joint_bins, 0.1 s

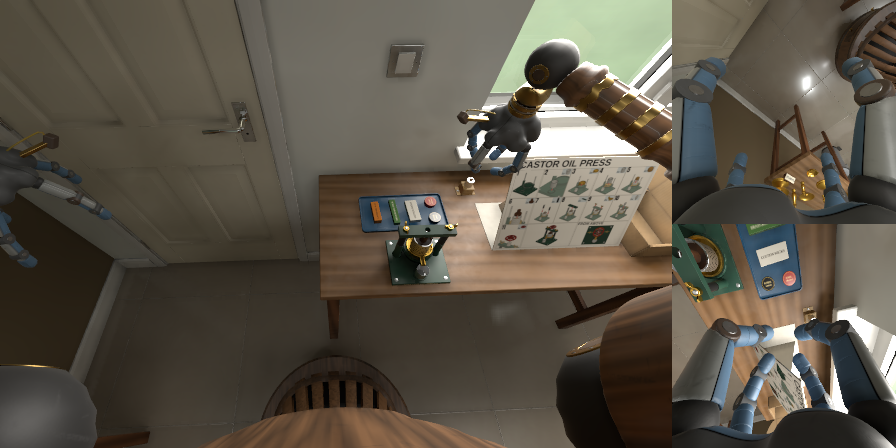R joints 71 78 -86 110 74 -94 94, 649 -437 280, 12 -5 -99, 54 -84 10, 47, tips 0 -34 179, 34 0 178, 0 33 178, -33 0 179. L joints -90 -66 109 111 73 -115 103, 500 609 316, 0 0 -100, 0 -100 0, 195, tips 0 110 179, 110 0 179, 0 -110 179, -110 0 179. Torso joints 384. Base. Camera 105 -3 854, 54 -3 -84, -5 -100 0

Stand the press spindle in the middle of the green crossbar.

125 130 130 117 127 132 116 62 128 128 128 128 128 128 128 128 128 128 128 128 128 128 128 128 128 128 128 255 128 128 128 128 128 128 128 128 128 128 128 128 128 128 128 128
